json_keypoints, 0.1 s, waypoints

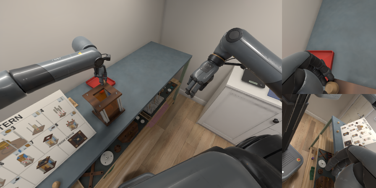R 369 -400 244, -1 1 -100, -17 99 1, 54, tips 17 11 123, 27 82 125, 6 82 125, -13 40 67. L 645 8 201, -30 9 -95, -92 25 31, 31, tips 17 -23 124, 26 -71 125, 6 -70 124, -13 -40 66. Base. Camera 123 -27 644, 61 -23 -76, -35 -94 0
{"right": {"points": [369.4, -401.1, 364.2, 374.9, -436.7, 243.9, 362.4, -363.5, 244.6], "thumb": [16.7, 11.1, 123.5], "index": [26.7, 81.9, 124.6], "middle": [5.6, 81.7, 124.9], "ring": [-13.1, 40.1, 66.6]}, "left": {"points": [681.4, -2.6, 314.6, 622.1, 14.5, 208.6, 668.7, 1.9, 192.7], "thumb": [16.7, -23.2, 123.5], "index": [25.7, -70.7, 124.5], "middle": [5.6, -70.3, 124.3], "ring": [-13.1, -39.9, 66.2]}, "base": [0.0, 0.0, 0.000]}

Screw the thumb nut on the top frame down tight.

{"right": {"points": [369.6, -401.5, 364.1, 375.1, -437.2, 243.7, 362.6, -363.7, 244.4], "thumb": [16.8, 11.3, 123.5], "index": [27.0, 81.4, 124.7], "middle": [5.6, 81.0, 124.9], "ring": [-13.2, 40.3, 66.5]}, "left": {"points": [682.8, 14.4, 315.0, 623.0, 2.5, 208.5, 670.4, 12.4, 192.9], "thumb": [16.9, -23.2, 123.5], "index": [25.7, -70.7, 124.8], "ring": [-13.3, -40.2, 65.3]}, "base": [0.0, 0.0, -0.001]}
